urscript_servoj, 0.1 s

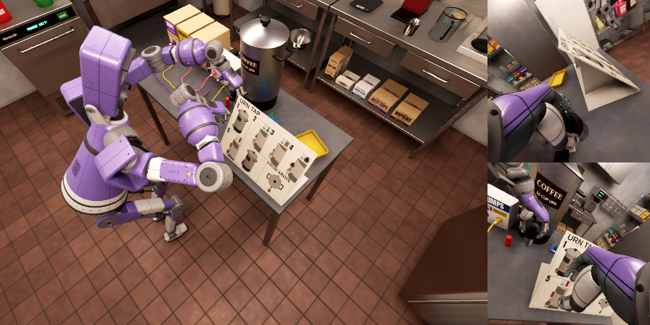R joints 139 57 -74 134 81 -104 84, 430 -179 1077, 0 0 -100, 98 -21 0, 38, tips 15 20 124, 24 73 125, 7 73 125, -10 41 66. L joints 122 17 -76 65 98 -69 -23, 616 -35 997, 0 1 -100, -34 94 1, 36, tips 15 -21 124, 24 -71 125, 6 -71 125, -10 -40 61. Torso joints 359. Base. Camera 126 -767 1872, 30 40 -87, 80 -60 0
servoj([2.4226, 0.9999, -1.2955, 2.3363, 1.4060, -1.8119, 1.4654]) # right
rq_move(154) # right
set_thumb([0.015, 0.020, 0.124]) # right
set_index([0.024, 0.073, 0.125]) # right
set_middle([0.007, 0.073, 0.125]) # right
set_ring([-0.010, 0.041, 0.066]) # right
servoj([2.1231, 0.2936, -1.3209, 1.1416, 1.7123, -1.2091, -0.4067]) # left
rq_move(161) # left
set_thumb([0.015, -0.021, 0.124]) # left
set_index([0.024, -0.071, 0.125]) # left
set_middle([0.006, -0.071, 0.125]) # left
set_ring([-0.010, -0.040, 0.061]) # left
set_torso([0.359])
set_base([0.000, 0.000, 0.0000])

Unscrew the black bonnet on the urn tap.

rq_move(153) # right
set_index([0.024, 0.074, 0.125]) # right
servoj([2.1747, 0.3625, -1.4275, 1.3787, 1.4354, -1.1118, 0.2551]) # left
rq_move(201) # left
set_thumb([0.017, -0.043, 0.119]) # left
set_index([0.022, -0.058, 0.122]) # left
set_middle([0.006, -0.060, 0.122]) # left
set_ring([-0.010, -0.040, 0.059]) # left
set_base([0.000, 0.000, 0.0002])
